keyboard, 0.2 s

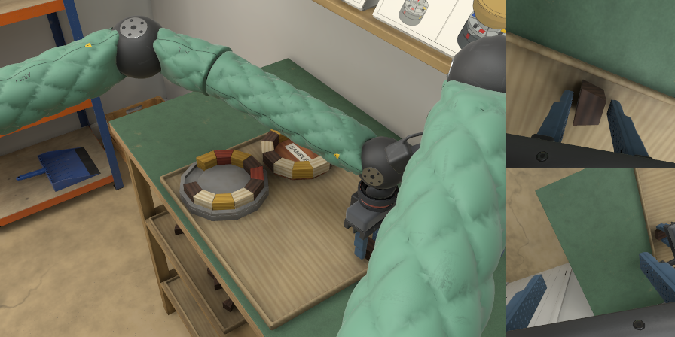R 221 486 438, 0 100 0, -42 0 91, 110. L 196 790 676, 0 100 0, -76 0 -65, 42. Camera 823, -2 66 75, 100 4 0

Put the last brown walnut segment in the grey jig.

L> x40
